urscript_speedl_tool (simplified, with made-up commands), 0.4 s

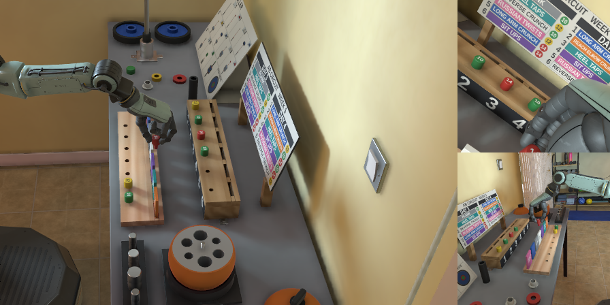R -120 1109 1398, 3 100 1, 99 -3 16, 15, tips 19 37 149, 30 71 150, 8 73 149, -14 51 68. Base. Camera 1254, 5 63 77, 100 -8 0

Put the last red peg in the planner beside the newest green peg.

speedl(in_tool([-0.102, 0.196, 0.007, 0.00, 0.00, 0.00]), a=5)
rq_move(253)
set_thumb([0.000, 0.000, 0.000])
set_index([0.000, 0.000, 0.000])
set_middle([0.000, 0.000, 0.000])
set_ring([0.000, 0.000, 0.000])
set_base([0.000, 0.000, 0.000])
